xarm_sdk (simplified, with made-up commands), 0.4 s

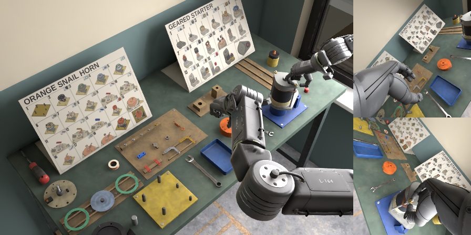R 527 -143 179, -2 -4 -100, 90 44 -3, 8, tips 15 25 90, 15 54 91, 5 37 55, -8 34 48, -19 35 43. L 532 237 272, 0 0 -100, -97 26 0, 37, tips 13 -14 105, 20 -64 105, 6 -64 106, -8 -34 55, -18 -32 50. Base. Camera 23 863 1164, 51 -43 -74, -66 -75 -1
right.set_servo_cartesian([526.6, -143.2, 179.0, -178.2, 1.5, 116.2])
right.set_gripper_position(84)
right.move_thumb(14.6, 24.9, 89.8)
right.move_index(14.7, 53.7, 91.1)
right.move_middle(5.4, 37.2, 54.5)
right.move_ring(-8.2, 34.4, 48.0)
right.move_little(-18.6, 35.0, 43.4)
left.set_servo_cartesian([531.6, 237.4, 272.3, 180.0, 0.0, -105.0])
left.set_gripper_position(386)
left.move_thumb(12.9, -14.4, 104.6)
left.move_index(19.6, -63.7, 105.4)
left.move_middle(5.6, -63.6, 105.6)
left.move_ring(-8.2, -33.8, 55.4)
left.move_little(-18.2, -32.4, 50.0)
base.move(0.0, 0.0, 0.0)

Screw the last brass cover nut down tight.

right.set_servo_cartesian([530.6, -141.6, 179.6, -178.6, 0.1, 162.3])
right.set_gripper_position(105)
right.move_thumb(15.0, 23.9, 90.6)
right.move_index(14.1, 57.0, 91.4)
right.move_middle(5.4, 36.5, 62.2)
right.move_ring(-8.2, 33.5, 53.2)
right.move_little(-17.4, 32.6, 49.2)
left.set_servo_cartesian([532.1, 238.0, 272.0, 180.0, 0.0, -105.0])
left.set_gripper_position(385)
left.move_thumb(13.6, -14.5, 104.6)
left.move_index(19.5, -63.6, 105.4)
left.move_middle(5.6, -63.7, 105.5)
left.move_ring(-8.2, -33.9, 54.9)
left.move_little(-17.8, -32.4, 49.4)
base.move(0.2, 0.0, 0.0)
